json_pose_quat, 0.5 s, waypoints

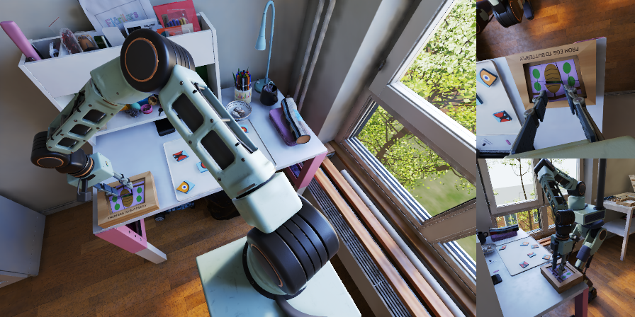R 452 366 70, 12 -11 -99, -9 99 -12, 41. Base. Head -22 55. Camera -13 108 729, 53 -21 -82, -37 -93 0
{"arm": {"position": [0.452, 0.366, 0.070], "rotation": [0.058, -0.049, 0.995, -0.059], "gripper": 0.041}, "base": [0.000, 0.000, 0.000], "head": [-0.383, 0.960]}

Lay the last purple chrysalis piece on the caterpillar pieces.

{"arm": {"position": [0.451, 0.366, 0.061], "rotation": [0.062, -0.049, 0.995, -0.061], "gripper": 0.039}, "head": [-0.393, 0.959]}
